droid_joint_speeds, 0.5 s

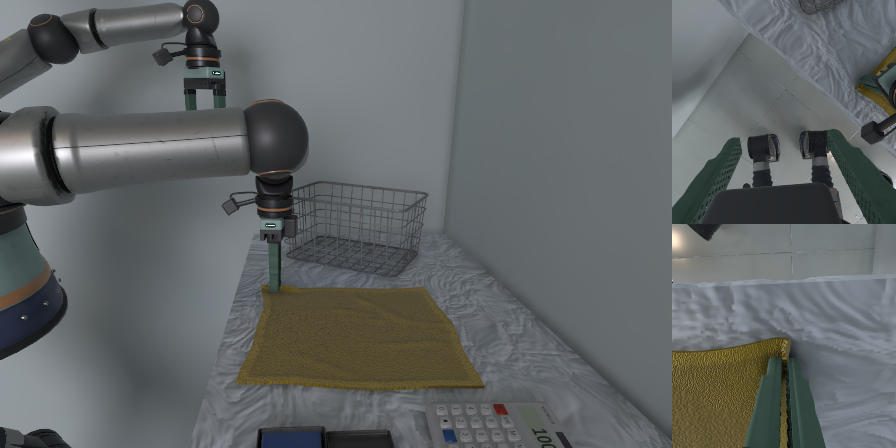R joints 97 37 -109 90 -84 75 -76, 484 -193 14, 0 0 -100, 80 60 0, 4. L joints 125 0 -107 56 128 -97 54, 474 -5 272, 0 0 -100, 0 -100 0, 80. Torso joints 233. Camera -75 -805 361, 74 62 -26, 65 -76 3

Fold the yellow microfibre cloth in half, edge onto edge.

[0.08, 0.09, 0.03, 0.11, 0.03, 0.07, 0.02, 0.95, 0.00, 0.01, 0.00, 0.01, 0.00, 0.00, 0.01, 0.00, 0.000]
